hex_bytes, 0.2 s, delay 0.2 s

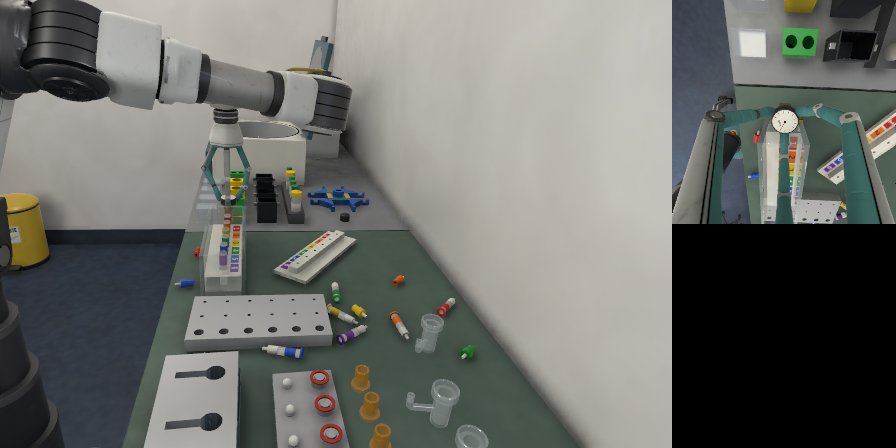R -255 430 1089, 0 100 -1, 96 -1 -29, 35, tips 0 -22 198, 20 14 199, -22 13 199. Base. Camera 541, 3 40 91, 100 -8 0

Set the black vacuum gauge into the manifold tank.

800800800800800800C6C80072D83A9738CF8876778C3889800800800
